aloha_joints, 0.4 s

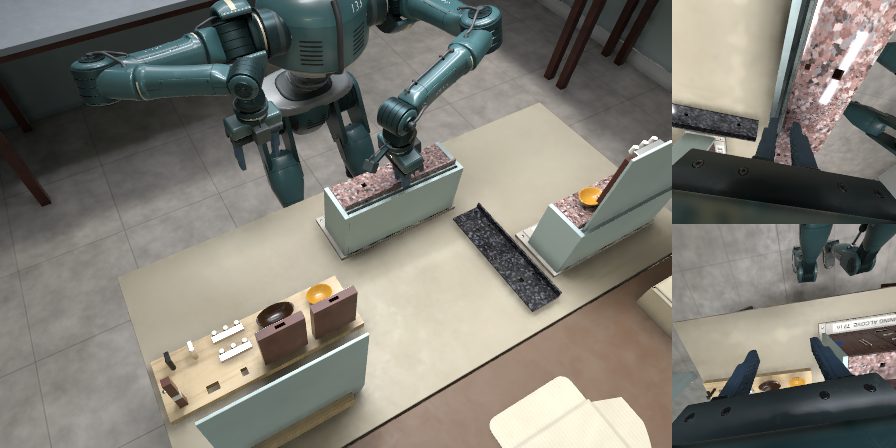R joints 129 76 -112 135 -72 96 54, 298 -283 255, -1 -1 -100, -8 100 -1, 71. L joints 102 5 -103 80 101 -92 -17, 459 -1 193, -1 20 -98, -100 0 1, 18. Torso joints 382. Base. Camera 1047 -494 1039, -52 28 -81, 48 88 0
[1.782, 0.083, -1.789, 1.395, 1.767, -1.612, -0.296, 0.16, 2.259, 1.321, -1.959, 2.362, -1.255, 1.668, 0.946, 0.65, 0.382, 0.000, 0.000, 0.000]

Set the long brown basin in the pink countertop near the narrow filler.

[1.897, 0.313, -1.752, 1.608, 1.837, -1.642, -0.314, 0.16, 2.167, 1.243, -2.046, 2.204, -1.378, 1.599, 0.262, 0.98, 0.382, 0.000, 0.000, 0.000]
